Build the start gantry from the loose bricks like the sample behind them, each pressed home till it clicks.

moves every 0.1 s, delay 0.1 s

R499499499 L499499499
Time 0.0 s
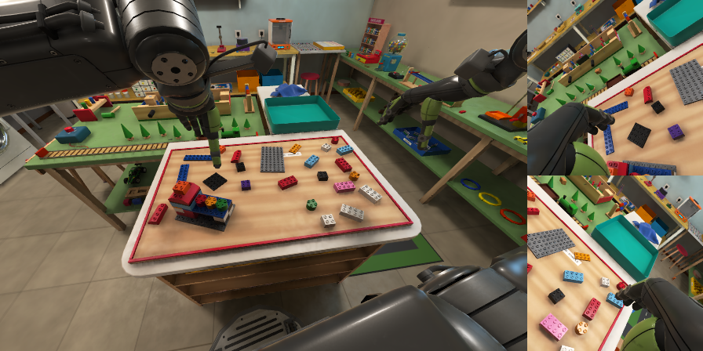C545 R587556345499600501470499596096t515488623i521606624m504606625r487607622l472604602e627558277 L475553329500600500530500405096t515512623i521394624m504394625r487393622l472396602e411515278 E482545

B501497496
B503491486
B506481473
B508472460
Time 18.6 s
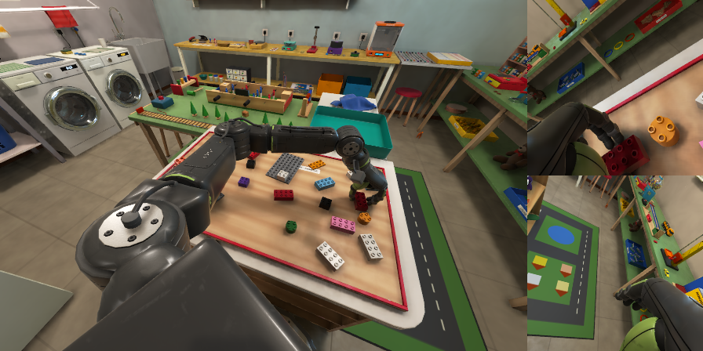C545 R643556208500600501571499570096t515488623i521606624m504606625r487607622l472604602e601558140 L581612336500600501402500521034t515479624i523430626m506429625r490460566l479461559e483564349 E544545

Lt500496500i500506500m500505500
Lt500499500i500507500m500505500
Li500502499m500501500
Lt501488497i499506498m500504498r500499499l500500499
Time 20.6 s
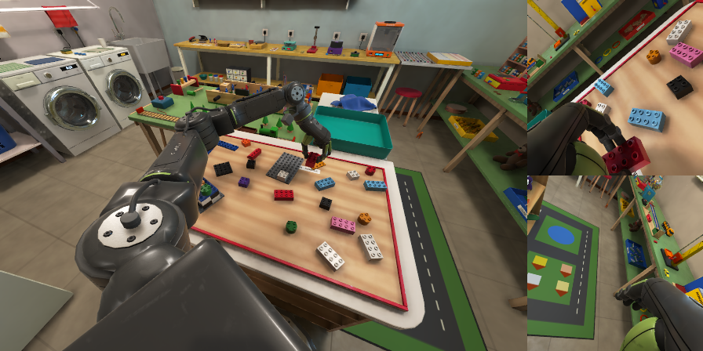C545 R643556207500600501571499570096t515488623i521606624m504606625r487607622l472604602e601559140 L545598375501600500408501539026t515476624i524435625m507434625r490459556l478459551e460560351 E544545

L465507536500505501500e500497500
L471510529500504500500
L478512522500503500500
L485514514500503501500
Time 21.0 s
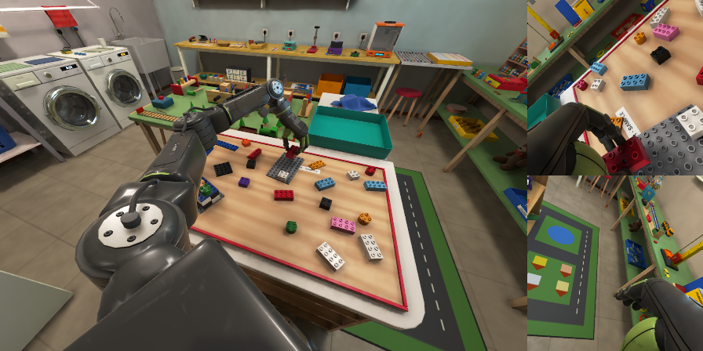C545 R643556207500600501571499570096t515488623i521606624m504606625r487607622l472604602e601559140 L530602390501600499411501545026t515475624i524435625m507434625r490457556l478459551e459560351 E544545

L493512507
L498508502
L500504499
hold
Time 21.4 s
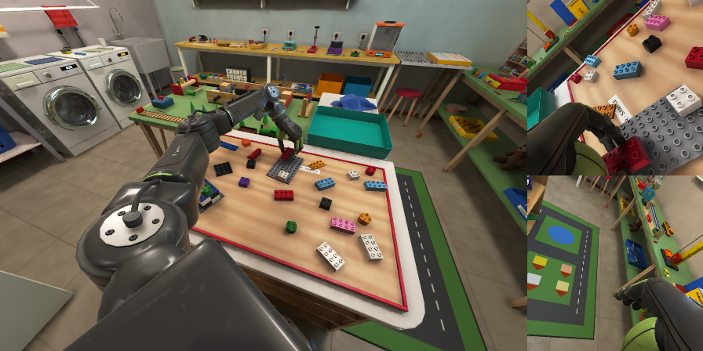C545 R643556207500600501571499570096t515488623i521606624m504606625r487607622l472604602e601559140 L528607392500600499412500547026t515475624i524435625m507434625r490457556l478459551e461561351 E544545

L499499500
hold
hold
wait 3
L500498498
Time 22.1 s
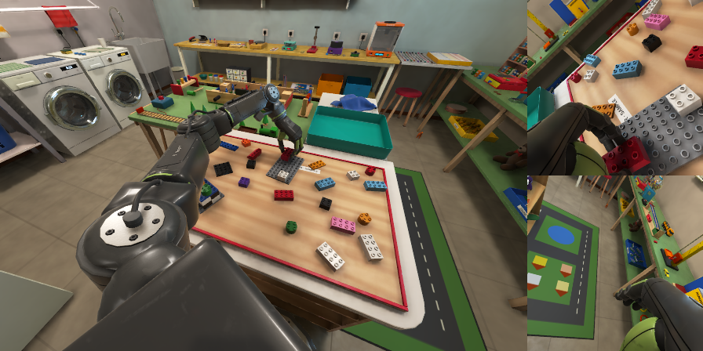C545 R643556207500600501571499570096t515488623i521606624m504606625r487607622l472604602e601559140 L528607392500600499412500547026t515475624i524435625m507434625r490457556l478459551e461562351 E544545

hold
hold
hold
L499503500501500499500
L500507500501501499500
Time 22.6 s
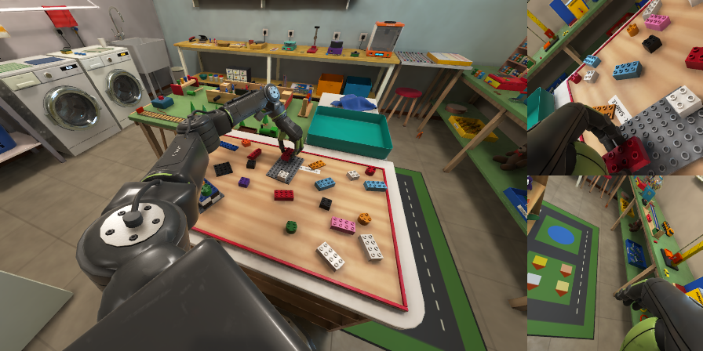C545 R643556207500600501571499570096t515488623i521606624m504606625r487607622l472604602e601559140 L528607392500600499412500547026t515475624i524435625m507434625r490457556l478459551e461562351 E544545

L500508500
L500508499
L499505500
hold
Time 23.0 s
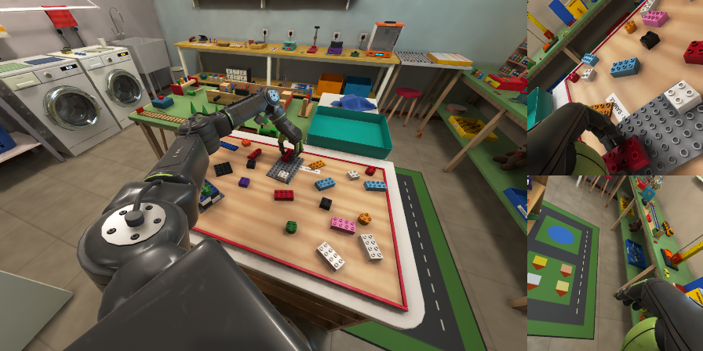C545 R643556207500600501571499570096t515488623i521606624m504606625r487607622l472604602e601559140 L528610392501600500412500548026t515475624i524435625m507434625r490457556l478459551e461563351 E544545

hold
hold
L498511500500500501500t505466487i497518494m499515494
L497517499500500502500t506464486i497519494m499516494
L496520499i497519493
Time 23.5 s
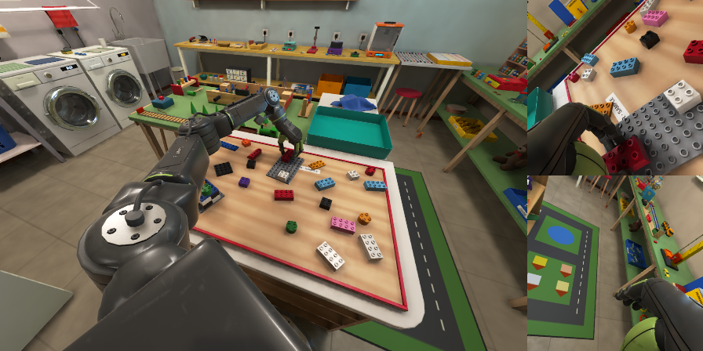C545 R643556208500600501571499570096t515488623i521606624m504606625r487607622l472604602e601559141 L528610393501600501412500548025t515475624i524435625m507434624r490457556l478459551e461563351 E544545

L495522499499500503500t504465486
L495523499
hold
hold
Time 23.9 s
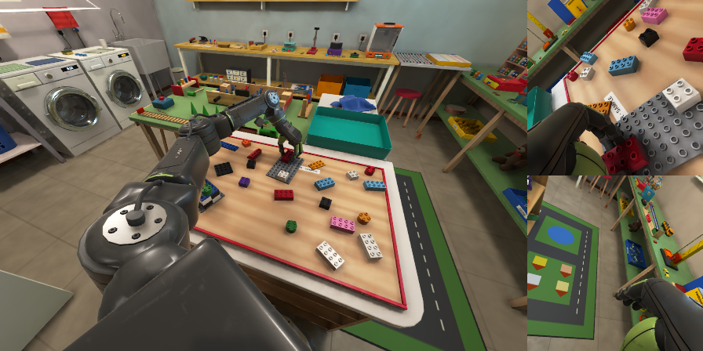C545 R643556208500600501571499570096t515488623i521606624m504606625r487607622l472604602e601559141 L528611393500600501412500548025t514476624i524436625m507435624r490457556l478459551e461564352 E544545

L497510501499500501500t503472491i498513496m499511496
L498499501t501490498i499505499m500504499
L499498501499501500500t500501500i500499500m500499500
L499497500t500503500i500497500m500498500
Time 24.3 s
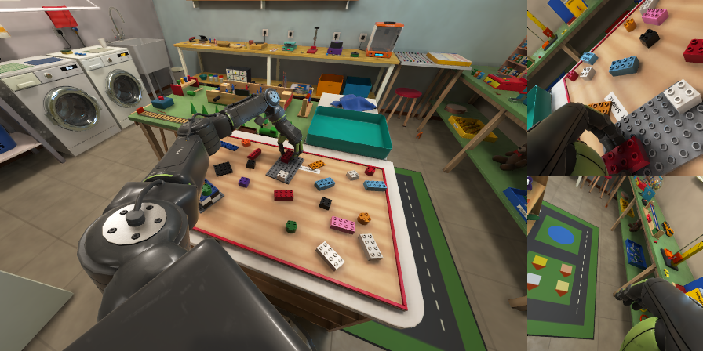C545 R643556208500600501571499570096t515488623i521606624m504606625r487607622l472604602e601558140 L528611392500600501412499548027t515477624i524435625m507434624r490457556l478459551e461564351 E544545

L499490499t500505500i500496500m500496500
L496481499500499500500t500511500i500485500m500487500r500502504l500501502e494490500
L479475495500495500500t500509500i500488500l500502505e471486498
L460475489500491500500t500504501m499492501r500502507l500501504e448489492
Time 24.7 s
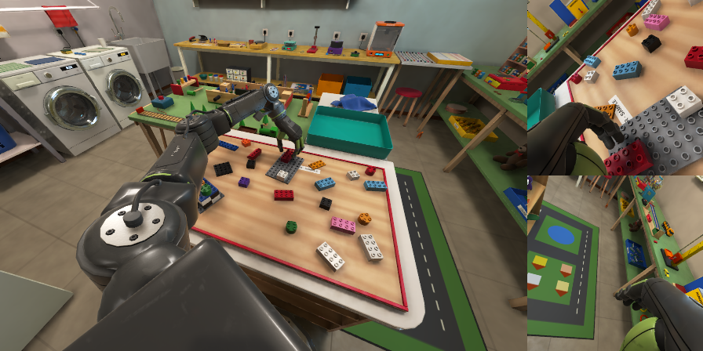C545 R643556207500600501571499570096t515488623i521606624m504606625r487607622l472604602e601558140 L527605392500600500412500547044t514485624i524425625m507425625r490458558l478459552e460562351 E544545

L445482486500488500500i499498500
L440492485500487500500t501499500r500500504l501500502
L445499486499488500500r500500502
L455502488499490500500r500500502l500500502
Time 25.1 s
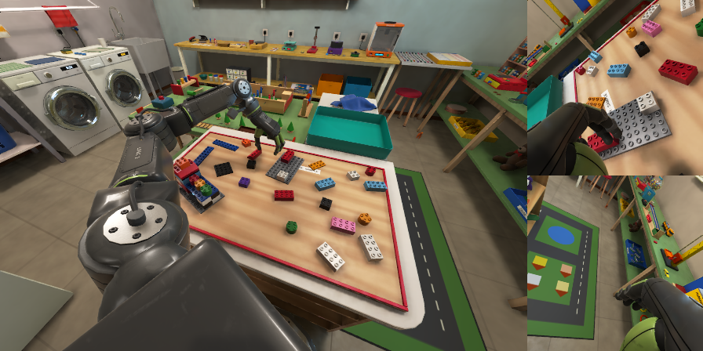C545 R643556207500600501571499570096t515488623i521606624m504606625r487607622l472604602e601559140 L504600386500600501405500530051t515486624i524420625m506421626r490459564l478460556e435558345 E544545

R501500500 L467507491499492500500r500500502l500500502
L476511494500494500500
L487512497
L496509499l500500501
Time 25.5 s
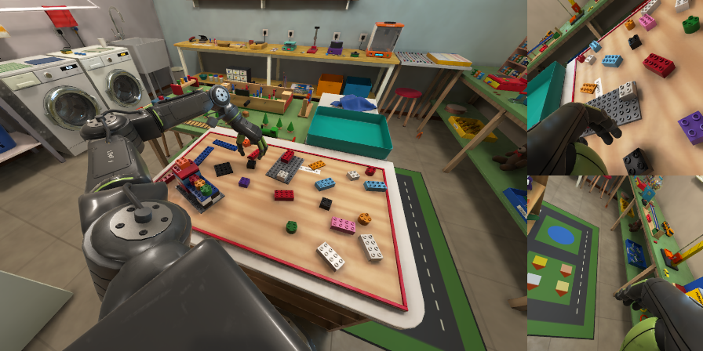C545 R643556208500600501571499570096t515488623i521606624m504606625r487607622l472604602e601559140 L490603383500600501402500520051t515486624i523420625m506421626r490459566l478460558e419554336 E544545

L500505500
hold
Ll501501501
hold
L501501500t500495500i500505500m500505500
L502509499500499500500
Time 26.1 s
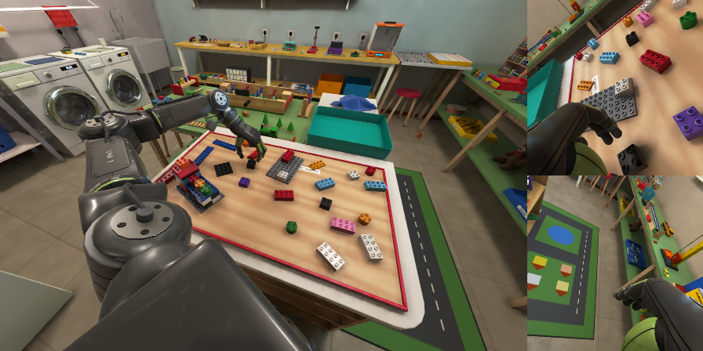C545 R643556208500600501571499570096t515488623i521606624m504606625r487607622l472604602e601559140 L490605383500600500402500520051t515486624i523420625m506421626r490459566l479461560e418554336 E544545

L502517498t500495500i500505500m500505500
L502515499t500496500i500505500m500505500
L501510500t500496500i500505500m500505500
L500504500i500505500m500505500
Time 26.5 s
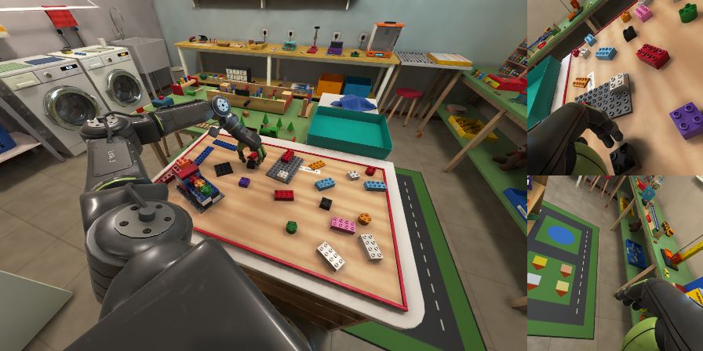C545 R643556208500600501571499570096t515488623i521606624m504606625r487607622l472604602e601559140 L491611382500600500402500519039t515481624i523427625m506427626r490459566l479461560e419555336 E544545

Lt500496500i500505500m500505500
Lt500496500i500505500m500505500
Lt500496500i500505500m500506500
Lt499500500i500501500m500501500
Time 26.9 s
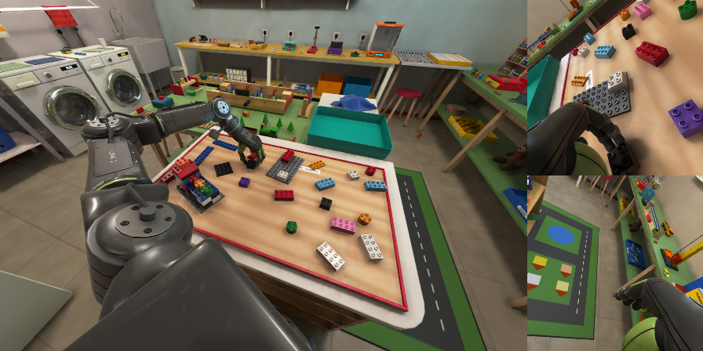C545 R643556208500600501571499570096t515488623i521606624m504606625r487607622l472604602e601559140 L491612382500600500402500519030t515477624i523433626m506433626r490459566l479461560e419555336 E544545

Lt500489498i499505499m500505498r500500499l500500498
Lt502478494i499509497m500509496r500500497l500500497
Lt503471491i498513496m500513494l501500497
Lr500500497l501500497
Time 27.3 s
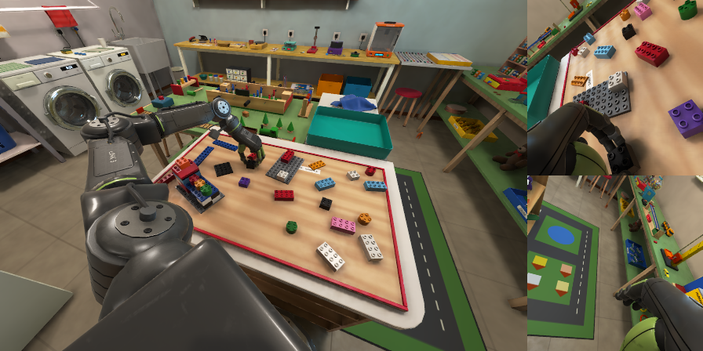C545 R643556208500600501571499570096t515488623i521606624m504606625r487607622l472604602e601559140 L491612382500600500402500519027t515476624i523434626m506434626r490460565l479461558e419555336 E544545

Lt503472491i498515496m499515494r500500497
L500498500500499500500i499515495l500500497
L501493499500497500500r500500497
L503486498500493500500
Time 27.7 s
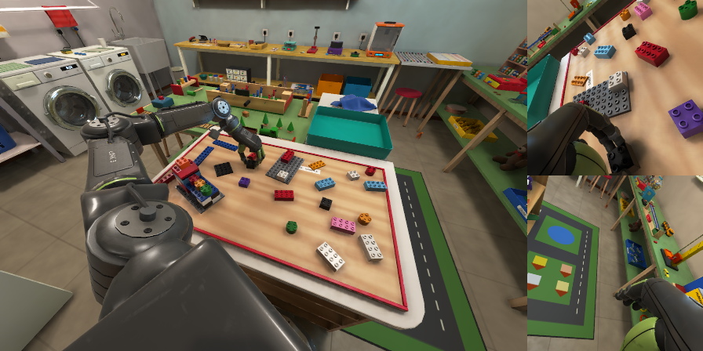C545 R643556207500600501571499570096t515488623i521606624m504606625r487607622l472604602e601559140 L491612382500600500402500519026t515476624i523435626m506435625r490460561l479461555e419555336 E544545

L510483494500482500500t503471490m499514494r500499497l500499498
L518484490500471500500
L521487488500467500500
L521490487500467500500r499499498l500499499
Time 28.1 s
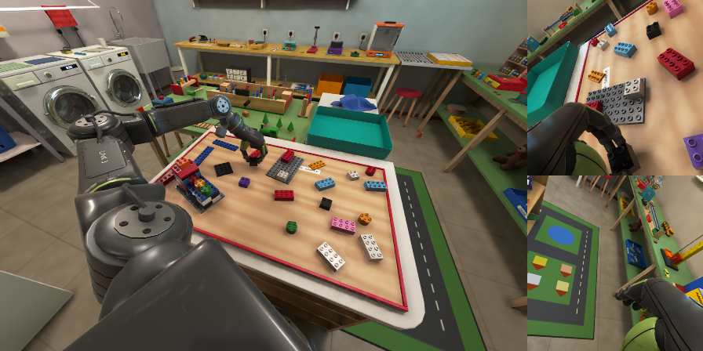C545 R643556207500600501571499570096t515488623i521606624m504606625r487607622l472604602e601559140 L495606380499600500400499493026t515476624i524435625m506435625r490459558l479460553e415552333 E544545

L521493488500467499500
L521495488500467499500
L521496489500468499500r500498499l500499499
L519497490500470499500
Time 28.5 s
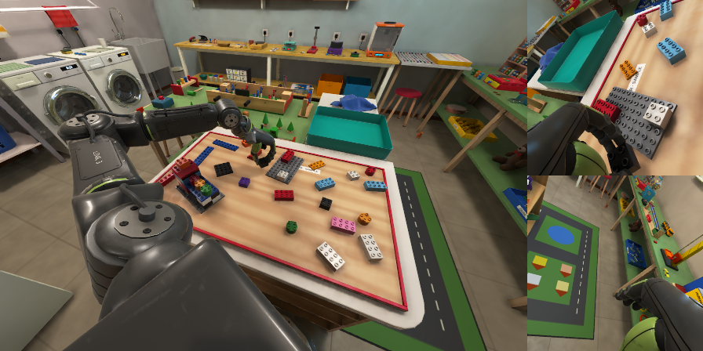C545 R643556208500600501571499570096t515488623i521606624m504606625r487607622l472604602e601559140 L504603375499600501415500447026t515476624i524435625m506435625r490458556l478459552e414552332 E544545

L517500492500472499500
L512506494500478499500
L508510497500485500500
L503511499
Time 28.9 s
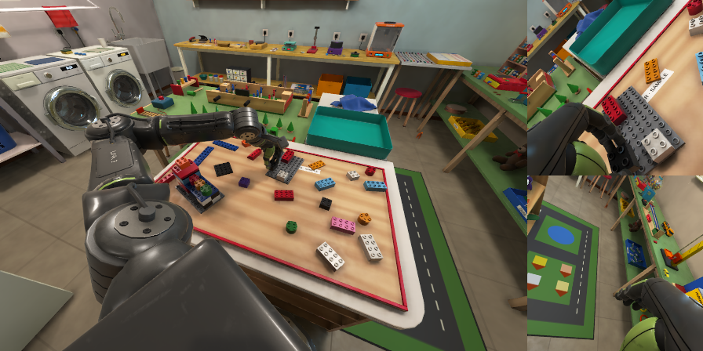C545 R643556208500600501571499570096t515488623i521606624m504606625r487607622l472604602e601559140 L511603371501600501442501419026t515476624i524435625m506435625r490457556l478458551e421556337 E544545

L501509499500498500500
hold
L499501500
hold
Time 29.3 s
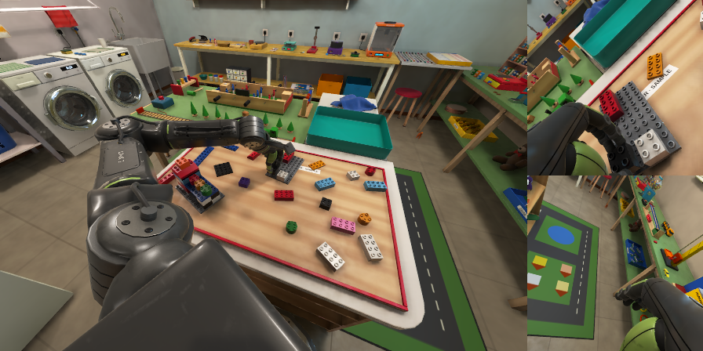C545 R643556208500600501571499570096t515488623i521606624m504606625r487607622l472604602e601559140 L512607370500600501447501415026t515476624i524435625m506435625r490457556l478458551e423557339 E544545

hold
L500499500
hold
L502501499499500500500
L505504498e506499504
L506505498498499500500
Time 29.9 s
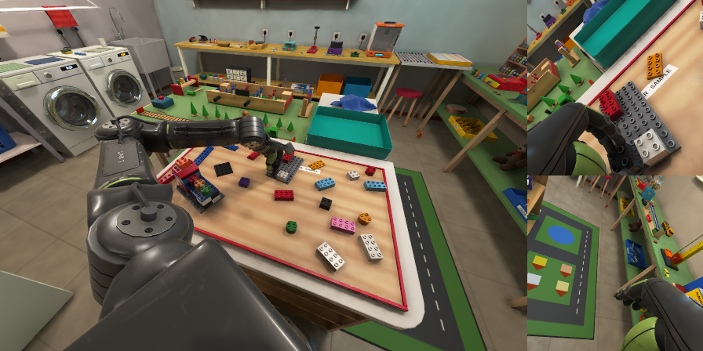C545 R643556208500600501571499570096t515488623i521606624m504606625r487607622l472604602e601559140 L512607370500600501447501415026t515476624i524435625m506435625r490457556l478458551e423558339 E544545

L503504499
L500505499
L499506500
L499506500
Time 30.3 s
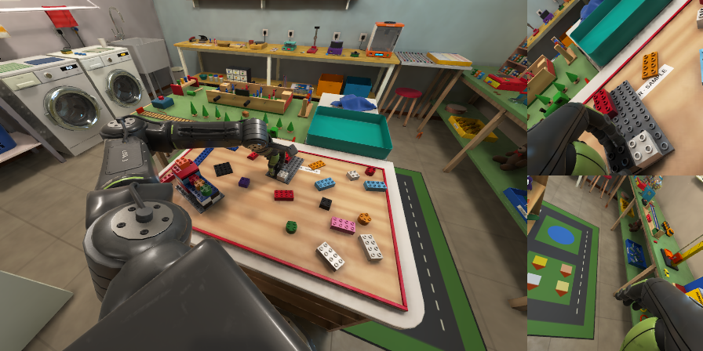C545 R643556208500600501571499570096t515488623i521606624m504606625r487607622l472604602e601559140 L514610369500600499448499415026t515476624i524435625m506435625r490457556l478458551e424558340 E544545

hold
hold
L499505500
L498510500499500501500t504465486i497517494m500516493
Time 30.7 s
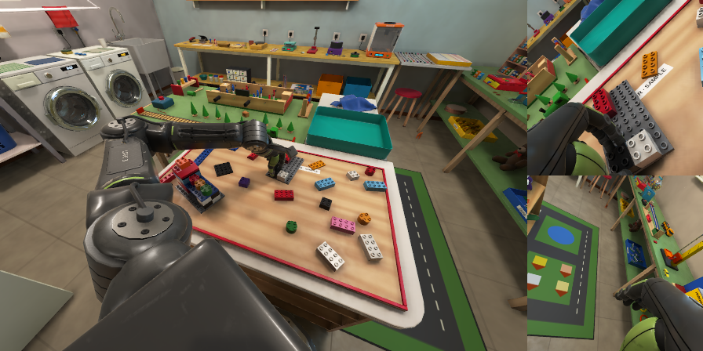C545 R643556208500600501571499570096t515488623i521606624m504606625r487607622l472604602e601559141 L514610370501600499448500415026t515476624i524435625m506435625r490457556l478458551e424558340 E544545

L497516499499500502500t505463486
L496517498498500502500t505463485i497518494
L496521498t503464486m498517493
L496522498i498518494
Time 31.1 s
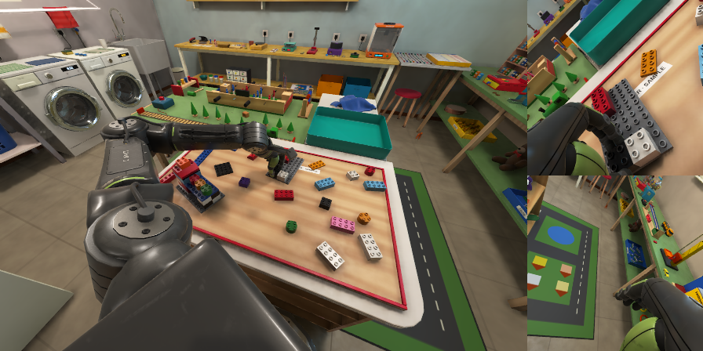C545 R643556208500600501571499570096t515488623i521606624m504606625r487607622l472604602e601559141 L514611370501600500448500415025t516475624i523435625m507435625r490457556l478458551e424558341 E544545

hold
hold
L497509500498500502500t502481495i499509497m500509497
L499499501499500501500t500499500i499500500m500501500
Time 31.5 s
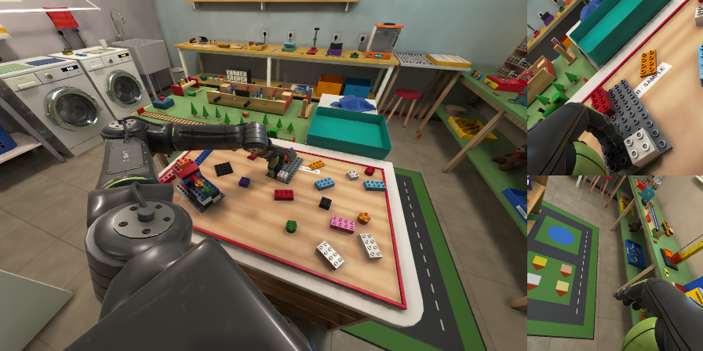C545 R643556208500600501571499570096t515488623i521606624m504606625r487607622l472604602e601559142 L514611370501600500448500415025t515475624i523435625m506435625r490457556l478458551e424558341 E544545

L500498501t500502500i500498500m500498500
L499497500t500503500i500496500m500496500
L499491500t500508500i500489500m500489500r500501502l500501501
L501483498500502500500t500522500i500477500m500476500r500504504l501503503
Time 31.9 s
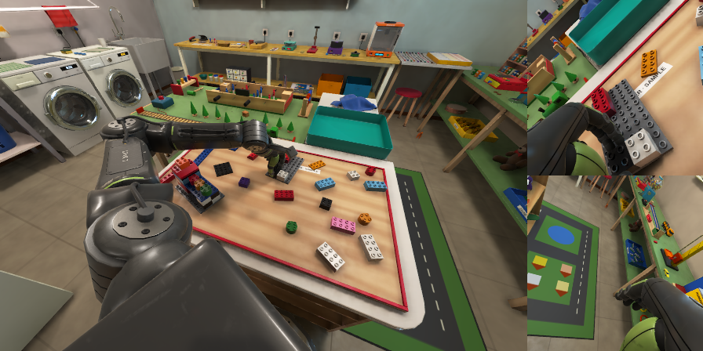C545 R643556207500600501571499570096t515488623i521606624m504606625r487607622l472604602e601559140 L514610369500600499448499415032t515478624i523431625m506431625r490457556l478458551e424558340 E544545

L506476485500512500500t500523500i500475500m500475500r500501505l501502505
L512473470500523500500t500516500r500501503
L518479458500533500500r500499504l500500502
L521487450500539500500l500499503
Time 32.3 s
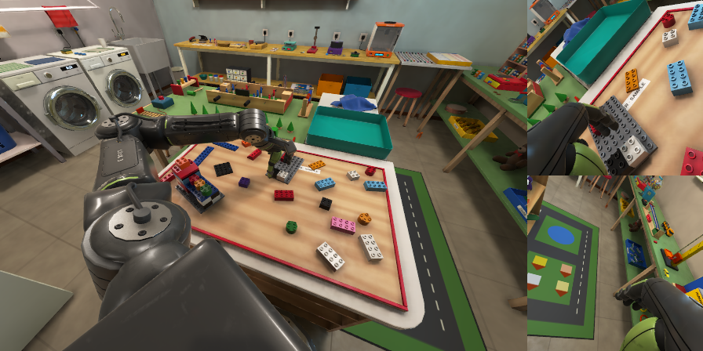C545 R643556208500600501571499570096t515488623i521606624m504606625r487607622l472604602e601559140 L517600361500600499429499429081t515501624i523405625m506406625r490459561l479461555e423556339 E544545

L522493446500540500500r500499503
L523495445500540499500r500500502l500500503
L523497446499541499500
L522499446499541500500r500501501e528505515
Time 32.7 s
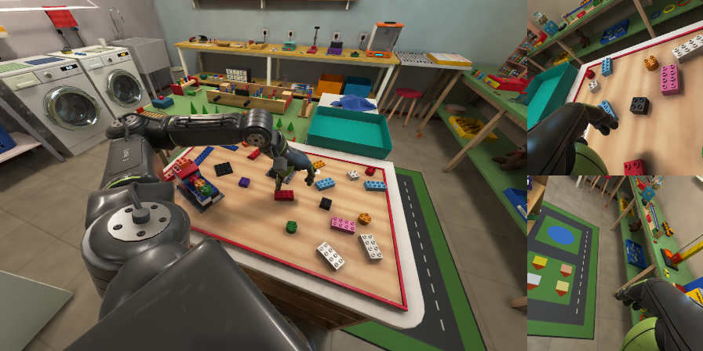C545 R643556208500600501571499570096t515488623i521606624m504606625r487607622l472604602e601559140 L527597337500600500402500482082t515502624i523405625m506405625r490458564l478460559e427557341 E544545

L522500446500541500500r500501501e537508516
L522500447500540500500e545512516
L521502449499538500500r500501501e549511514
L519505453499536500500
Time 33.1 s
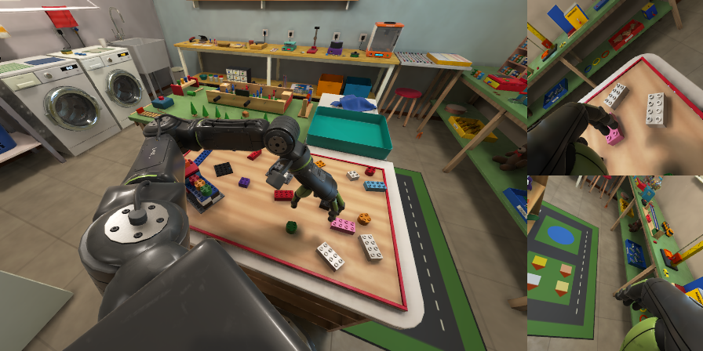C545 R643556208501600501571499570096t515488623i521606624m504606625r487607622l472604602e601559140 L536597314499600500409499541082t515502624i523405625m506405625r490459565l478461559e442561348 E544545

L517506459500531499500
L514508465500526499500
L510511474500520499500
L506513482499515500500
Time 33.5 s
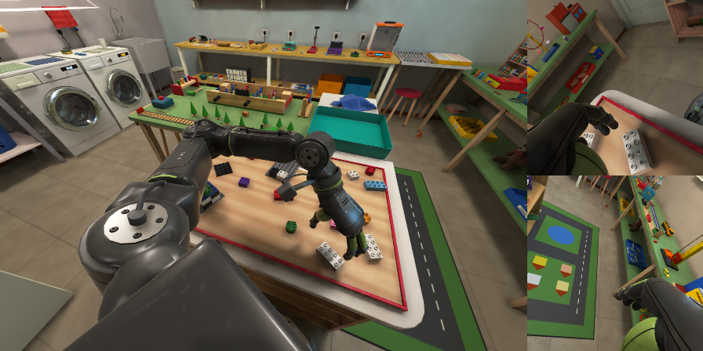C545 R643556208500600501571499570096t515488623i521606624m504606625r487607622l472604602e601559141 L543600297500600500436500577082t515502624i523405625m506405625r490460566l478461559e463566351 E544545

L502512491499509500500
L500508498
L499504500
hold
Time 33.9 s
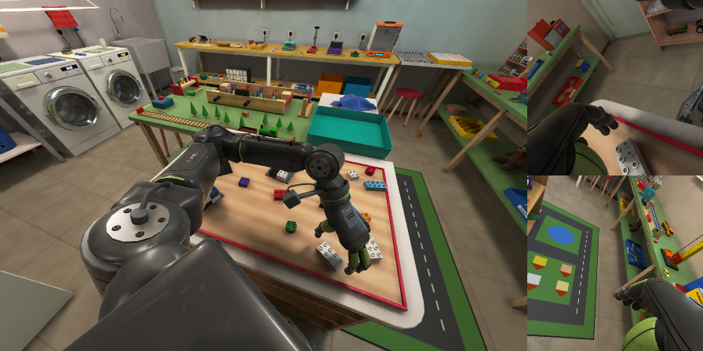C545 R643556208500600501571499570096t515488623i521606624m504606625r487607622l472604602e601559141 L544605293500600500445500583082t515502624i523405625m506405625r490460566l478461559e469569350 E544545

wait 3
L499499501
hold
L499499502
hold
hold
